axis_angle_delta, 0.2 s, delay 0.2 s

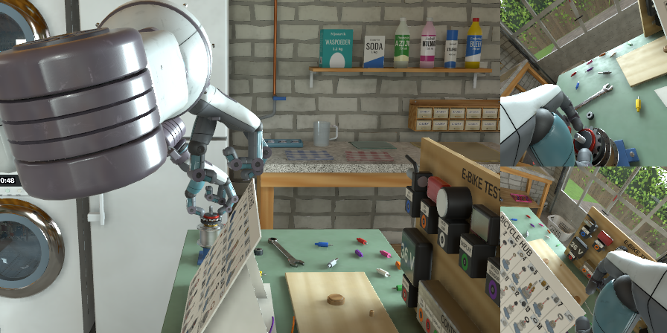R 541 -101 351, 0 -1 -100, 98 20 0, 25, tips 24 26 133, 25 90 135, 9 54 93. L 583 469 124, -1 0 -100, -99 -13 1, 21, tips 24 -29 135, 25 -84 137, 9 -56 78. Base. Camera 389 -1052 584, 19 96 -21, 98 -19 1

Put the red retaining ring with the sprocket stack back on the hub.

right position: 0.0 0.0 0.0; gripper: 2.5; thumb: 0.0 0.0 0.0; index: 0.0 0.0 0.0; middle: 0.0 0.0 0.0
left position: 0.1 -0.1 -0.9; gripper: 0.6; thumb: 0.1 -1.5 -0.7; index: 0.3 1.8 -0.9; middle: 0.0 0.0 0.0
base: 0.0 0.0 0.0
